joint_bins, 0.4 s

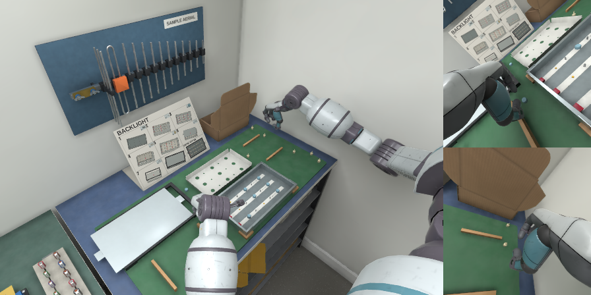R joints 41 46 -15 82 34 -71 25, 771 -560 950, 0 0 -100, 94 -34 0, 16, tips 24 33 133, 26 83 135, 9 54 93. L joints 34 25 -37 114 18 -81 29, 623 56 894, 0 -1 -100, -96 26 0, 10, tips 24 -37 133, 27 -79 135, 9 -55 93. Torso joints 550. Base. Camera 162 448 1783, 52 -54 -65, -71 -70 1

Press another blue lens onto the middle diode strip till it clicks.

128 128 128 128 128 128 128 35 128 128 128 128 128 128 128 128 128 124 125 125 124 122 134 129 20 128 128 128 128 128 128 128 128 128 128 128 128 128
